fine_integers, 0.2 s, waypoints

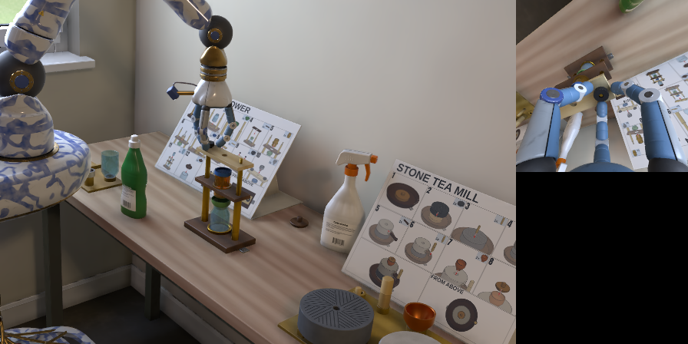R 409 -232 918, 0 -1 -100, 85 53 -1, 31, tips 0 -24 146, 20 12 146, -20 11 147. Base. Camera -519 -1365 1441, 64 67 -37, 74 -67 8
40901,-23176,91775,-15166,-27508,144,3079,0,-2385,14647,2024,1173,14614,-1991,1138,14653,0,0,0

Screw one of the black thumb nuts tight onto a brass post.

40886,-23180,91798,-14953,-27605,109,3154,0,-2330,14643,2084,1239,14614,-1955,1122,14648,-9,-23,-2
